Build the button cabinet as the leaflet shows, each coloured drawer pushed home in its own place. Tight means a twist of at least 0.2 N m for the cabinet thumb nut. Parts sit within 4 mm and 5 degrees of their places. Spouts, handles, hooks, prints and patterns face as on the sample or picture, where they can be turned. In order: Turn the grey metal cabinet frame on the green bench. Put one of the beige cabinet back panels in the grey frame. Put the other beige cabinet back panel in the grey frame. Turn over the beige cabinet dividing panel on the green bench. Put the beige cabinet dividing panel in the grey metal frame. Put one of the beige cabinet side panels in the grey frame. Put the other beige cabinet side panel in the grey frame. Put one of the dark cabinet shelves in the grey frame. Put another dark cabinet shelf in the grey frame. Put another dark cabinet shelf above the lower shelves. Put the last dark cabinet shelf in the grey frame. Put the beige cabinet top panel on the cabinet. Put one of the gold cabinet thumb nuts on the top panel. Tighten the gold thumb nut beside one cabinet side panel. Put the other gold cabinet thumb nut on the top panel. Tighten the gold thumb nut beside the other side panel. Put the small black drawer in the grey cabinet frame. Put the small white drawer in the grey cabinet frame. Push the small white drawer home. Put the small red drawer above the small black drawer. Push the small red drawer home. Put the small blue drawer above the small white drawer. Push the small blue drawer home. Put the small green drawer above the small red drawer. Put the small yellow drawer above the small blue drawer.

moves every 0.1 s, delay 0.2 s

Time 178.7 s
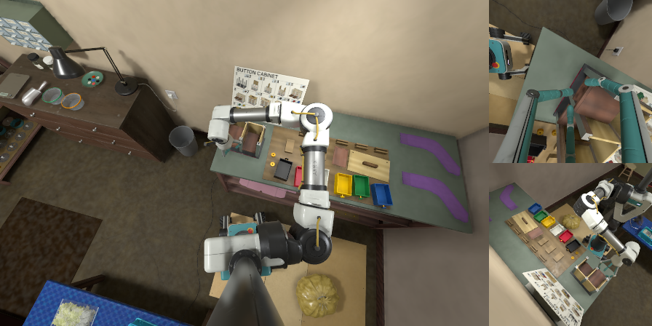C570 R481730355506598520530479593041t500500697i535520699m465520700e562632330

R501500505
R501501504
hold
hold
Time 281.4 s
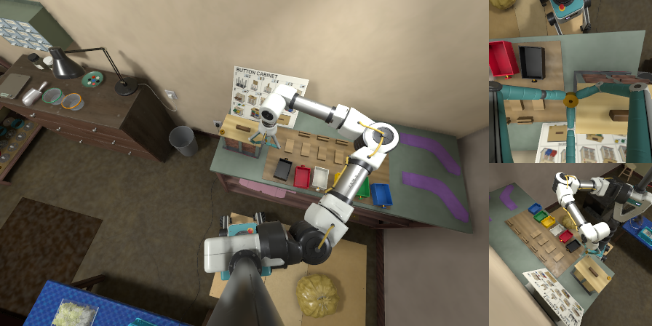C570 R526712355500600500432500573020t500485665i514509666m485509666e607633312

R494513503
hold
hold
R499502498
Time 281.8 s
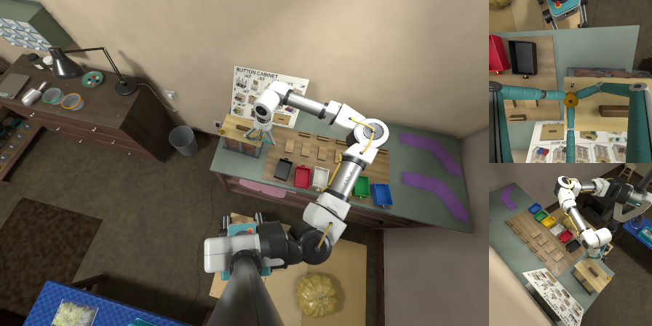C570 R522714359500600500432500573020t500485665i514509666m485509666e602633316

hold
Rt500512495i482490490m519490486
hold
hold
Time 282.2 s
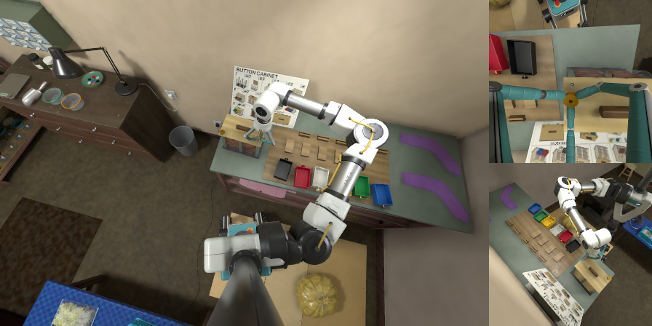C570 R522715359500600500432500573020t500485665i514509666m485509666e602634316

hold
hold
R497502493
R495503488
R495505487
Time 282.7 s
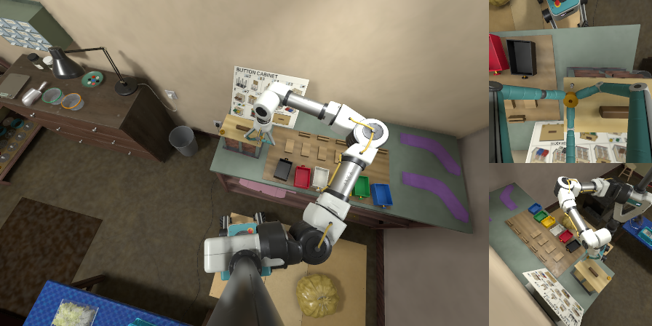C570 R522715359500600500432500573020t500484666i514509666m485509666e602634316

R495505489
R497505492
R498505495
R498504497
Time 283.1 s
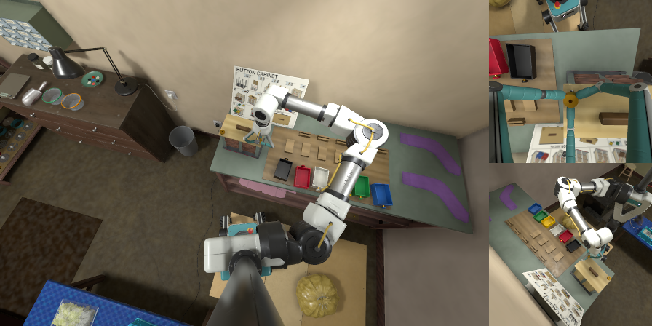C570 R521716356500600500432500573020t500484666i514509666m485509666e602634316

R499503498
hold
hold
hold
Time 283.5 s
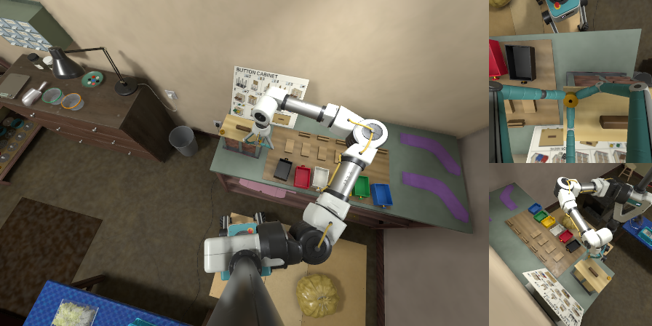C570 R520718355500600500432500573020t500484666i514509666m485509666e602635316

R499502499
R499503499
R499503499
R499503498500502500500
R499502498500512500500
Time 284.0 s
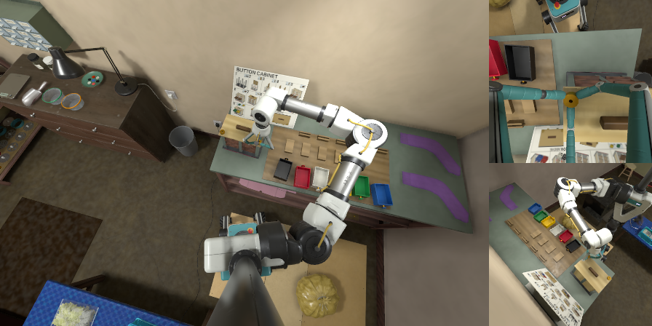C570 R520718355500600500432500573020t500485666i514509666m485509666e602635317

R499502498500525500500
R499502498500545500500e495499503
R498502498500561500500
R498501497500573500500
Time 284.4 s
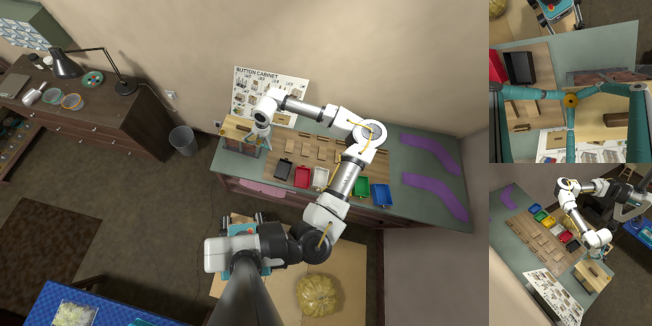C570 R520719355500600500444500583020t500485666i515509667m485509665e602635317

R498501498500578500500e493495503
R498501498500580500500
R498501498500581500500
R498501499501582500500
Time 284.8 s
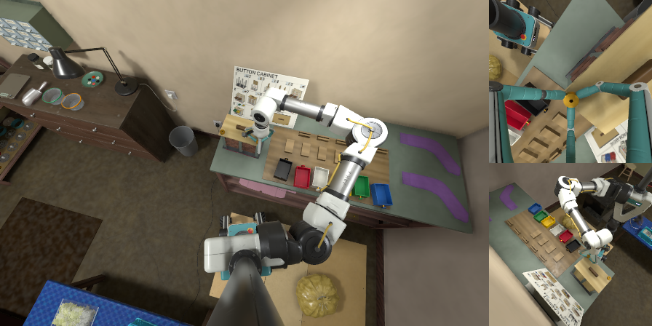C570 R520719355500600500518500598020t500485666i515509667m485509665e601633317

R498501499501582500500e492494503
R498501499501582500500
R498501500501581500500t500511495i480491489m519491488
R499501500500581500500e493496503
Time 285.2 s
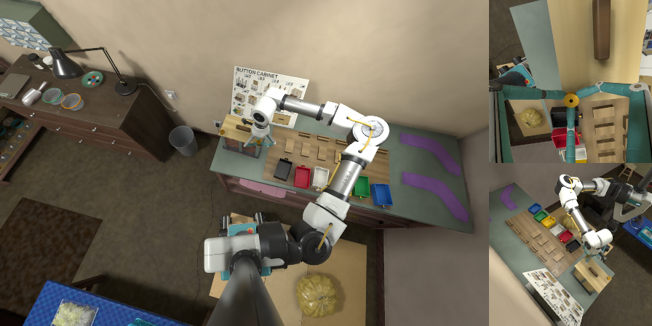C570 R520719355500600500588500548020t500485666i515509667m485509665e600630317

R499501500500581500500
R499501500501581500500e493493502
R499501500501581500500
R500501500500582500500e491491502
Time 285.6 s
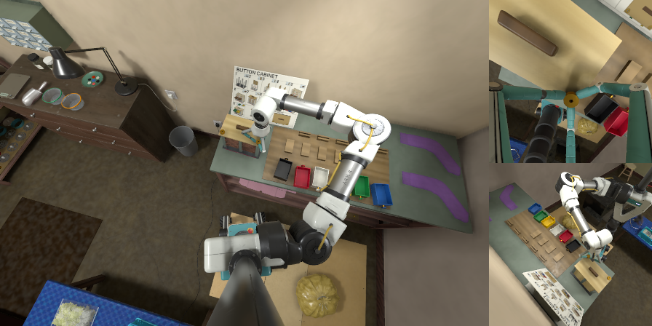C570 R520719356500600500593500462020t500485666i515509667m485509665e599627316

R500501500500582500500
R500501499500582500500
R500501499500581499500
R501501499500581500500e490491502
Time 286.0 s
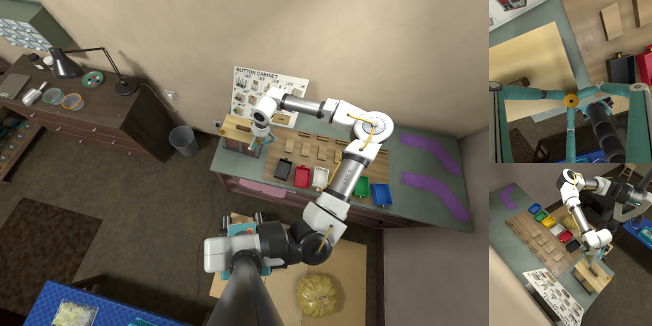C570 R520719356500600500529500404020t500485666i514509667m485509665e598623315

R500501499500581500500
R501501498500582500500e495503504
R500501498500582500500
R500501498499582500500i480490488
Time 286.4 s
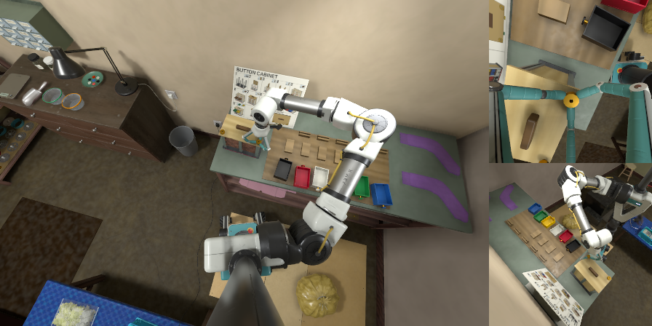C570 R520719356500600501444501417020t500485666i515509667m485509665e597619315

R500501497499579500500
R500501497500568500500e492494502
R500501498500554500500
R499501498500535500500
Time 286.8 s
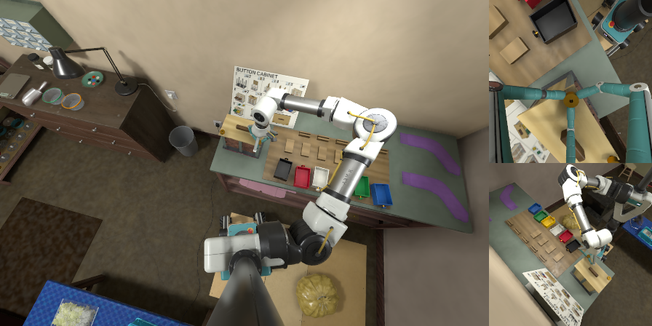C570 R521719356500600500400500490020t500485666i514509667m485509665e596618314

hold
hold
hold
hold
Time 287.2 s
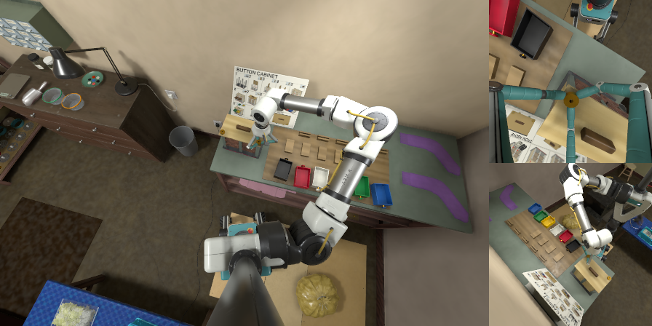C570 R521719356500600500404500528020t500485666i514509667m485509665e595615314

hold
R499499498500498500500t500508496i484492491m515493492
R498498499500495500500t500503499i494497498m506498498
R498498499500486500500t500499500i500500501m500500501
R498498499500474500500t500499500i501500500m499501500
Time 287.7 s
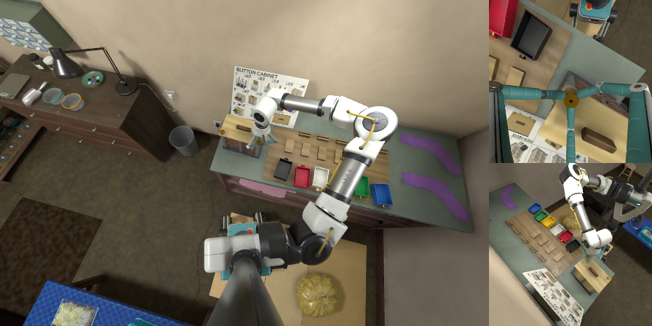C570 R521719356500600500404500529020t500485666i514509667m485509665e595615314

R498499499500457500500t500499499i501501499m499501499
R499500499500442500500t500498499i502501499m499501499e501516507
R499500498500432500500t500497499i503501499m497502499
R499500498500427500500t500497500
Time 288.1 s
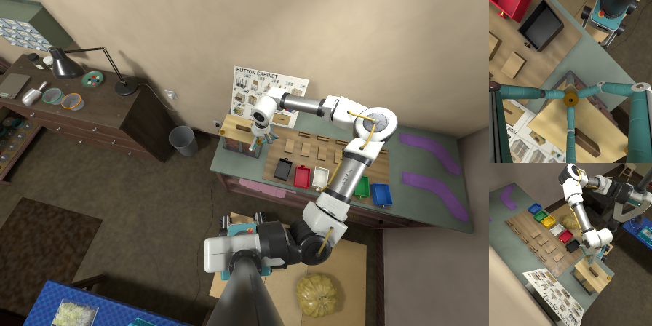C570 R520718356500600500400500497025t500482666i516511668m483510666e596616314

R499500498500425500500m499500501
R499501498500425500500t500498501i501500500e500519508
R499501499500425500500t500499501m500500501
R499501499500425499500t500499501m499500501
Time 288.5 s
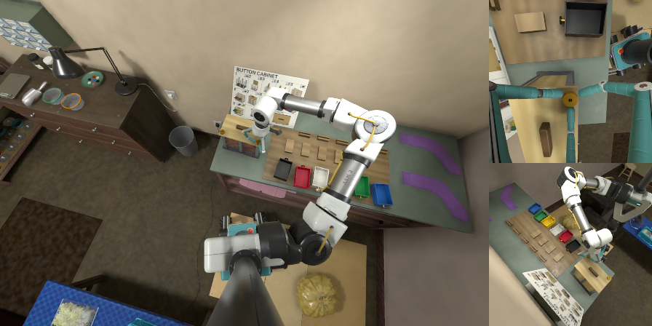C570 R520718356500600500432500427031t500479666i519512667m481512666e598620314

R499500498500424499500e498515507
R499500498500424500500
R499500498500424500500
R499501498500425500500e498514506
